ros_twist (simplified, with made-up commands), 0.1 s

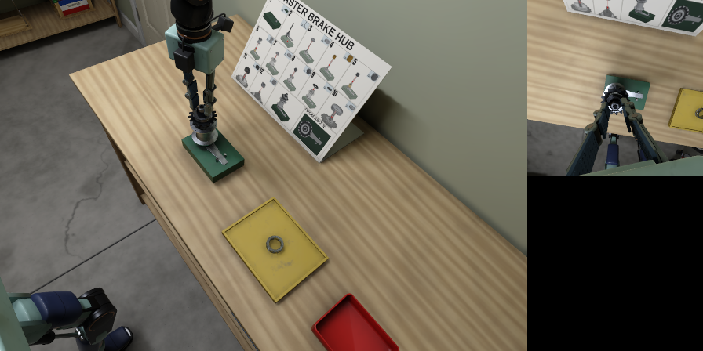R 591 191 1022, 0 1 -100, 41 -91 -1, 26. Base. Camera 317 -296 1573, 40 37 -84, 77 -64 8

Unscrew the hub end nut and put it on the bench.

twist: {linear: {x: 0.000, y: 0.000, z: 0.000}, angular: {x: 0.00, y: 0.00, z: 0.00}}
gripper: {position: 0.026}
cmd_vel: {linear: {x: 0.000, y: 0.000}, angular: {z: 0.00}}
